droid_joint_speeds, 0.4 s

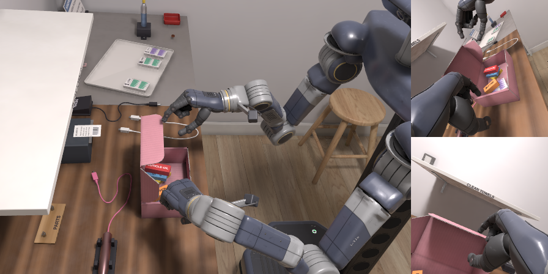R joints 2 27 -31 116 -18 -62 37, 562 -40 203, 69 23 -68, 71 -7 70, 29, tips 15 16 124, 15 77 126, 6 43 75, -10 40 66, -21 39 59. L joints 30 47 -24 84 67 -94 -51, 553 159 111, 18 -23 -96, -37 89 -28, 29, tips 15 -16 124, 15 -77 125, 7 -44 74, -10 -40 66, -21 -39 60. Torso joints 463. Base. Camera 622 748 904, -13 -72 -68, -99 9 10

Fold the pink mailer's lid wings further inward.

[0.46, 0.31, 0.45, -0.13, 1.44, -0.36, -0.31, 0.70, 0.000, 0.000, 0.000, 0.000, 0.000, 0.000, 0.000, 0.000, 0.000, 0.000, 0.000, 0.000, 0.000, 0.000, 0.000, -0.04, 0.10, 0.24, -0.36, 0.10, 0.09, 0.71, 0.70, 0.000, 0.000, 0.000, 0.000, 0.000, 0.000, 0.000, 0.000, 0.000, 0.000, 0.000, 0.000, 0.000, 0.000, 0.000, 0.000, 0.000, 0.000, 0.000]
